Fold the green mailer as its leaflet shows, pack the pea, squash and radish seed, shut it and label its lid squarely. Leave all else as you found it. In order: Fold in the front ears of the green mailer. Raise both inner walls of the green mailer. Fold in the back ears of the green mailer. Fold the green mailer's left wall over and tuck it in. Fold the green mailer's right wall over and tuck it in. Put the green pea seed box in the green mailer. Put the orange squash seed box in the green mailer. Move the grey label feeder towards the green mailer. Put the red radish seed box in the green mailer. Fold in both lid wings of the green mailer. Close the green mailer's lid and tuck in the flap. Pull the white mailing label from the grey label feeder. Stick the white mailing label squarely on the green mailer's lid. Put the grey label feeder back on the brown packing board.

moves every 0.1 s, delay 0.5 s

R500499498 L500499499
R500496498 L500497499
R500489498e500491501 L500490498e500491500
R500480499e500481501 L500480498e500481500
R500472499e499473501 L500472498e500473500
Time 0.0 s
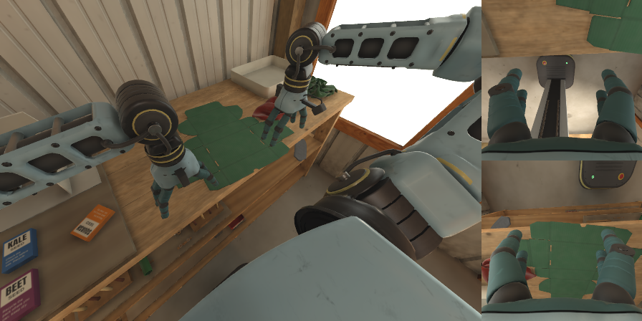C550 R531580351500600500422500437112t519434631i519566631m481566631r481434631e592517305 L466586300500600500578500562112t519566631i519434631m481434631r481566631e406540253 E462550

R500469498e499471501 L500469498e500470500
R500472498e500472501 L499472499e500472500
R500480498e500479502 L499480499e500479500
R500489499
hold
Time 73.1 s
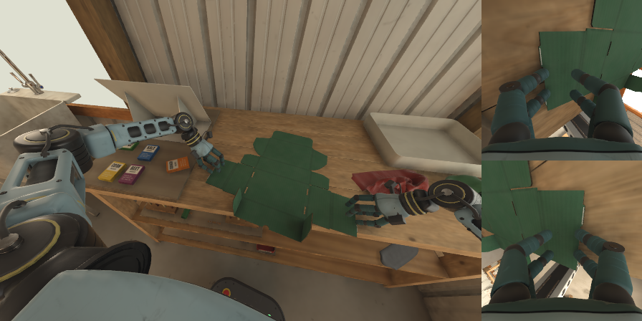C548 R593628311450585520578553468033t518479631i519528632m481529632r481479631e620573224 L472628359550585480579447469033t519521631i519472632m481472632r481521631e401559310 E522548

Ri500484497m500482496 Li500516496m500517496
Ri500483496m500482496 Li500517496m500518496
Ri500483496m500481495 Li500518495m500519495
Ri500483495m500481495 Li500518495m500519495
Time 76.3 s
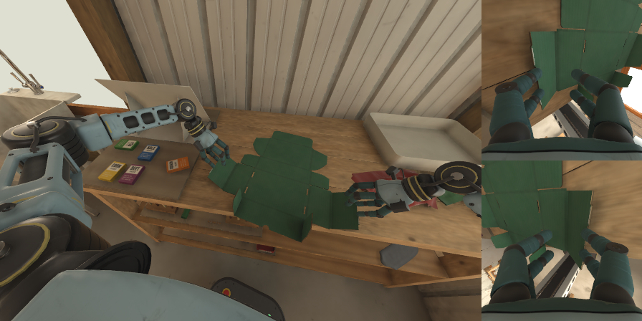C547 R585613315452585520579552469035t518479631i519530632m481530632r481479631e621569229 L481613357549585481579448468036t519521631i519468633m481468633r481521631e402555312 E522548

R523499487i500505501m500507502 L475499507i500495501m500494501
R540504481i500505501 L459504514i500494501
R548510480m500505501 L452509520
R545504501 L469504532m500497500
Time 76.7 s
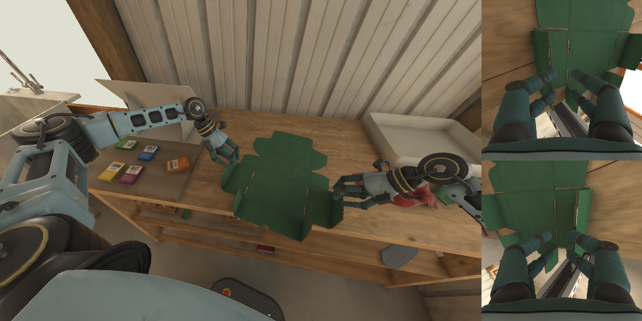C548 R574612318450584520578554469020t518479631i519516630m481513629r481479631e619571232 L490612352550584480578446469020t519521631i519485630m481486630r481521631e404555313 E522548

R536493528 L494493545e527498520
R524488555 L522489555m500499500
R513493571 L541493560
R500509568 L548509549
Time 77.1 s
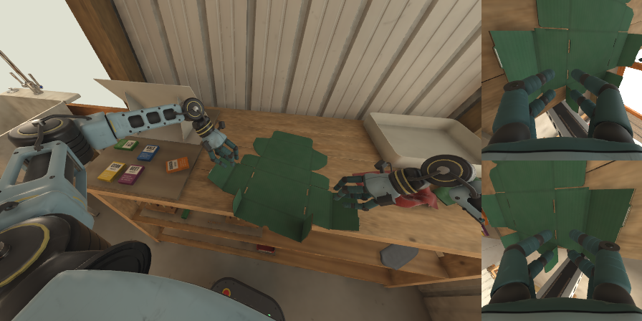C547 R581612315450584520578554469025t518479631i519520631m481519631r481479631e620569227 L483612354551584480578445469024t519521631i519481630m481481631r481521631e401556311 E522548

R489524555 L547524532
R485528536 L537528516
R486523522 L525523506
R491514511 L514514501
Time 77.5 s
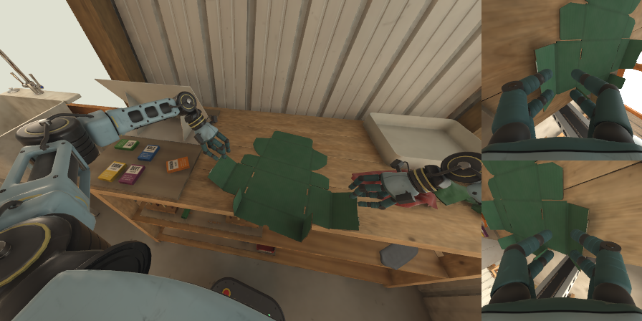C547 R593611323449584520578555469026t518479631i519521631m481521631r481479631e617570239 L481611368551583479578445469026t519521631i519479631m481479631r481521631e412556319 E522548

L507507500
hold
hold
hold
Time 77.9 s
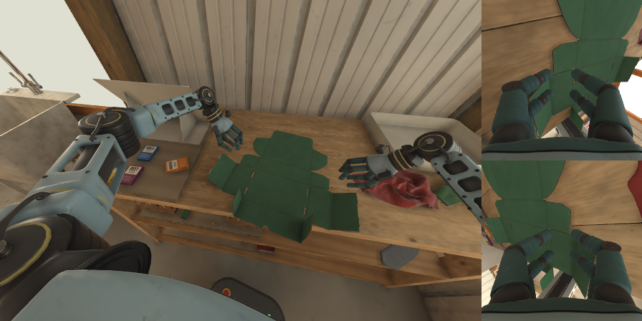C548 R590618340449584519578555469026t518479631i519521631m481521631r481479631e608572252 L494618378551584479578445469026t519521631i519479631m481479631r481521631e428560324 E522548

hold
R497514500 L501514497
R495527502 L503527497
R493534503 L505533496
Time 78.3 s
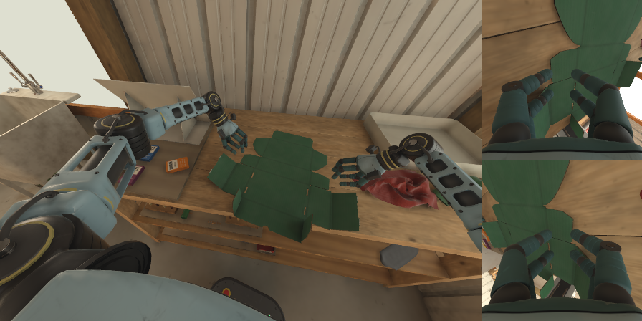C548 R589620342450584520578554469026t518479631i519521631m481521631r481479631e607572254 L496620379551584480578445469026t519521631i519479631m481479631r481521631e429560325 E522548

R492530504 L507529496
R489520503 L509519495
R487510503 L511510493
R485503503 L514503492
R484502505 L515502492i500499501
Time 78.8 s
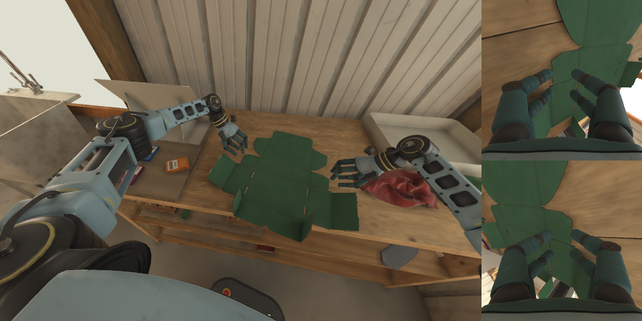C548 R588624342450584520578554469026t518479631i519521631m481521631r481479631e606575256 L497625379551584480578445469026t519521631i519479631m481479631r481521631e431563325 E522548

R487498505i500502501 L513498494500499500500i500498501m500497501
R490495504i500503501m500503501 L510494496
R491492503 L508492496
R492490503m500498500 L507490497
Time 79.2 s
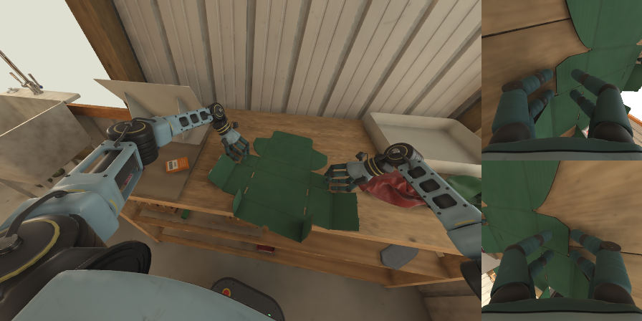C547 R585630344450584520578554469024t518479631i519519630m481519631r481479631e604576257 L500630378551584480578445469025t519521631i519480630m481481630r481521631e433565325 E522548

R493488502i500496500m500496500 L506489497i500504500m500504500
R493486501m500493499 L506486496i500507499m500507499
R492484500i500491498m500491498 L506484495i500509499m500509499
R491484501i500489498m500489498 L508484494i500511498m500511498
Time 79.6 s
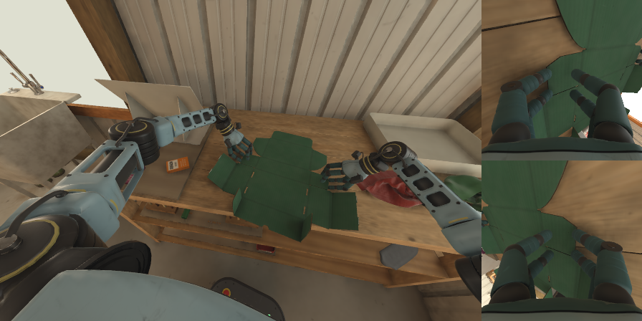C547 R583629345450585520578553469029t518479631i519524631m481524631r481479631e603576258 L502629377550584481579446469029t519521631i519476631m481476631r481521631e434565326 E522548

R489484502i500488497m500487497 L510484494i500512498m500513498
R488484503i500486497m500486497 L512484493i500514497m500514497
R486484504501499502500i500485497m500484497 L514484493i500515497m500515497
R485486504i500485497m500484497 L515485492i500516496m500517496
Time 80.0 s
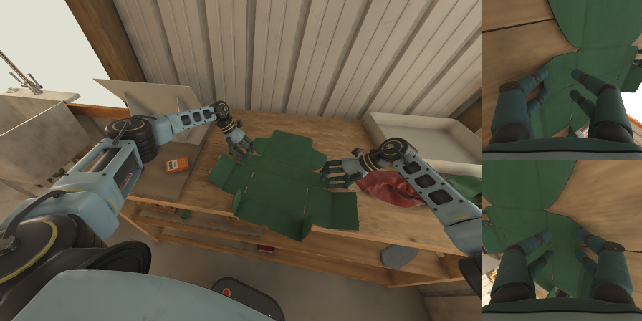C548 R581626345451585520579553468034t518479631i519529633m481529632r481479631e604575257 L503626376550584481579446469033t519521631i519472633m481471632r481521631e432563325 E522548

R486491504i500485497m500484497 L513491493i500516496m500517496
Ri500486497m500485497 Li500514496m500515497
Rm500490498 Li500509498
Ri500497500m500496500 L505504496i500502500m500503501
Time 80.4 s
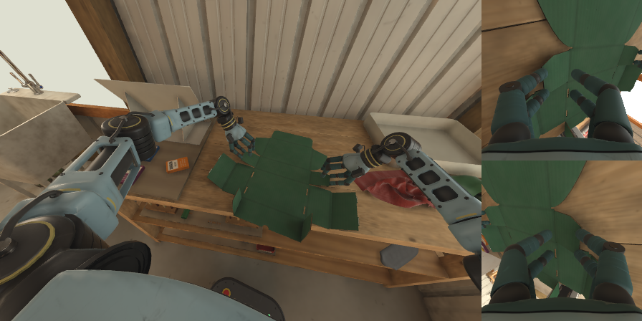C547 R580621346451585520579553468032t518479631i519527632m481527632r481479631e604573258 L504621376549585481579447469032t519521631i519473632m481472632r481521631e432561325 E522548

Ri500503502m500502502 Li500496502m500497503
Ri500508503m500507503 Li500492504m500493504
R497504500i500511504m500511504 Li500489505m500490505
R496503500i500514505m500513505 L504503497i500486505m500487506
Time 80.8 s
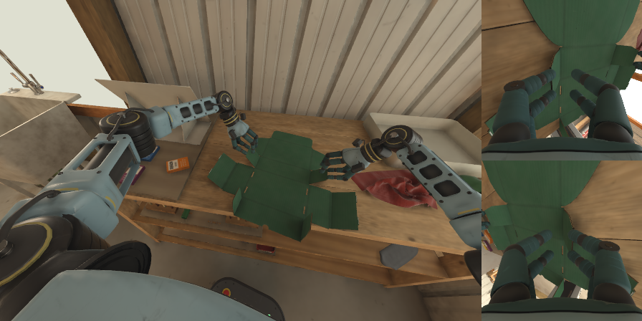C547 R578617347451585520579553469015t518479631i519510627m481510627r481479631e604572260 L507617375550585481579447469014t519521631i519491627m481490627r481521631e433559326 E522548

R491500502i500515505m500514505 L509500495i500485505m500486506
R484496505i500515505m500514505 L515497492i500485504m500485505
R476494508i500513504m500512504 L524495489i500486503m500487504e511494503
R469494511i500510503m500509503 L530495486i500488503m500489504e513496503
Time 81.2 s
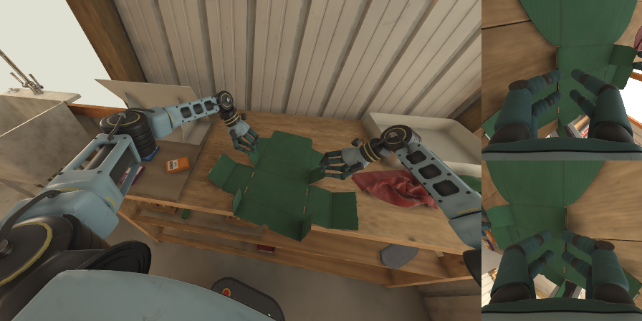C547 R578617347450584520578554469013t518479631i519508627m481508627r481479631e604572260 L507617375551584481578446469013t519521631i519492627m481492627r481521631e433560326 E522548

R465498513m500507503 L534498485m500491503e516497503
R463503514 L536503484
R464511513 L533511485i500490502m500490503
R467518512 L531518486
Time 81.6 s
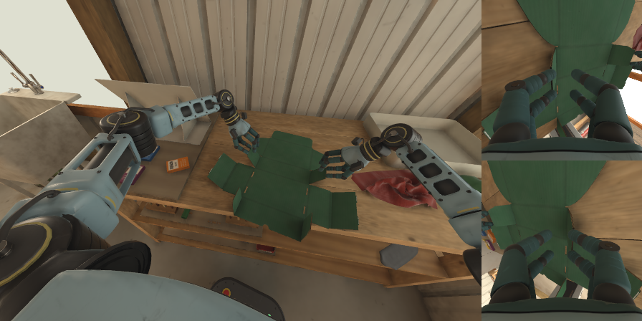C547 R575614349450584520579554469026t518479631i519521631m481521631r481479631e603571261 L510614375550584481578446469025t519521631i519480631m481480630r481521631e434558327 E522548

R469524511i500512503m500512503 L530524487i500487503m500487504
R471528510i500514503m500514503 L528529487i500485503m500485504
R476533508i500516503m500516504 L523533489i500483503m500483504
R481533506i500513502m500515503 L518533492i500487502m500483503
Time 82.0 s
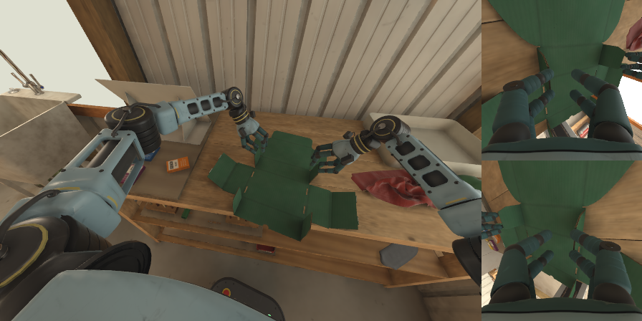C547 R565612353450584520579554470022t518479631i519517630m481517630r481479631e599570266 L520612371550584481578446469023t519521631i519482630m481482630r481521631e439557328 E522548

R487527503i500503500 L511527493i500503499
R492523499i500494499m500503500 L506522495i500508499m500497500
R497516499i500492498m500500499 L502516497m500501499
R499508499m500499499 L501509498i500505499m500502499
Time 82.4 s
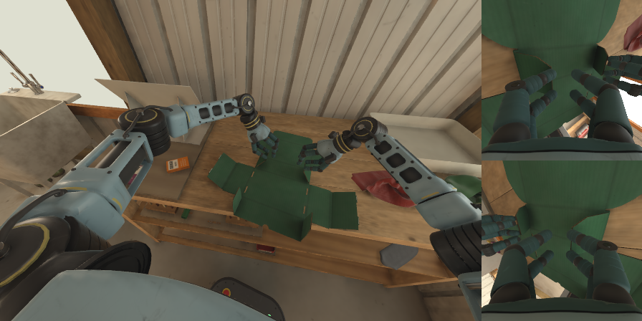C547 R557618355450584520578554469027t518479631i519522632m481522632r481479631e593573269 L528618367550584480578446469028t519521631i519477632m481478632r481521631e445560327 E522548

R503495498m500499500 L498496500m500501500
R508481497 L493482502m500501501
R518469492m500500501 L482470507
R529463487m500499500 L470463510m500502500
